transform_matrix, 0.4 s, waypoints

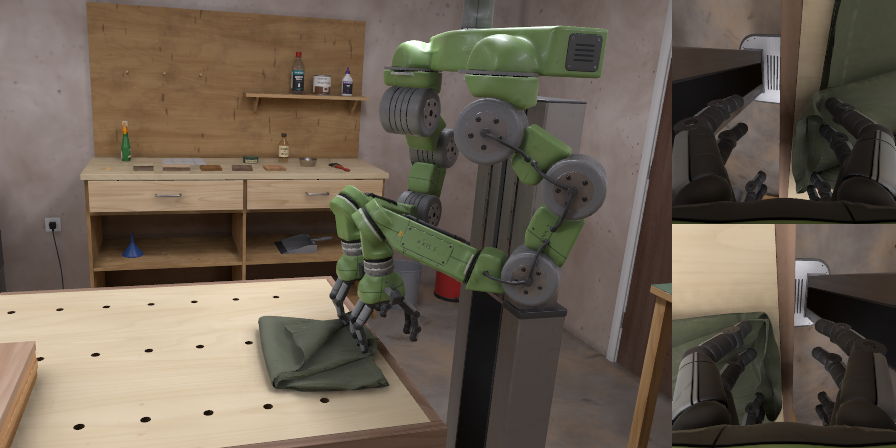R 211 -61 937, -16 0 -99, -99 -2 16, 70, tips 18 -44 147, 18 43 147, -18 42 146, -18 -43 147. L 199 69 935, -16 0 -99, 99 2 -16, 91, tips 18 53 146, 18 -53 146, -18 -53 146, -18 53 147. Base. Camera 609 1152 1478, -25 -93 -25, -97 25 5
right matrix: 0.023 -0.986 -0.164 0.211 -1.000 -0.023 -0.004 -0.061 0.000 0.164 -0.986 0.937; gripper: 0.070; thumb: 0.018 -0.044 0.147; index: 0.018 0.043 0.147; middle: -0.018 0.042 0.146; ring: -0.018 -0.043 0.147
left matrix: -0.021 0.986 -0.164 0.199 1.000 0.021 0.000 0.069 0.003 -0.164 -0.987 0.935; gripper: 0.091; thumb: 0.018 0.053 0.146; index: 0.018 -0.053 0.146; middle: -0.018 -0.053 0.146; ring: -0.018 0.053 0.147
base: 0.000 0.000 0.000

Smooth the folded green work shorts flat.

right matrix: 0.024 -0.988 -0.153 0.192 -1.000 -0.023 -0.006 -0.062 0.002 0.153 -0.988 0.937; gripper: 0.069; thumb: 0.018 -0.043 0.146; middle: -0.018 0.043 0.146
left matrix: -0.022 0.990 -0.142 0.180 1.000 0.021 -0.005 0.068 -0.002 -0.142 -0.990 0.936; thumb: 0.018 0.054 0.147; index: 0.018 -0.054 0.146; middle: -0.018 -0.054 0.146
